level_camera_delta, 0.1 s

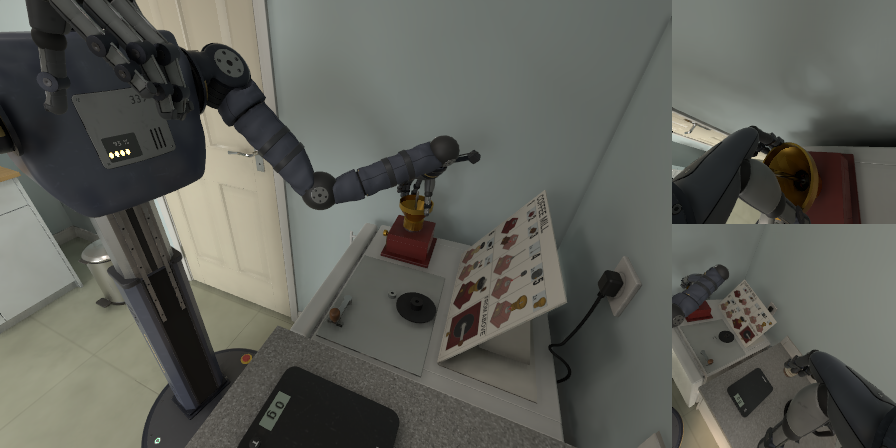R -202 60 301, 0 100 0, 100 0 -3, 96, tips 15 -12 123, 21 106 124, 4 106 125, -13 107 122, -28 104 102. L 246 455 819, -2 100 -2, 19 -1 -98, 96, tips 15 12 123, 21 -103 125, 4 -104 125, -13 -104 122, -28 -101 104. Base. Camera 626, 0 54 84, 100 0 0

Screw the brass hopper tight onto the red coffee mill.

R500500500 L500501499499503501500t500502499i500497500m500505500r500505500l500497499 B500500500
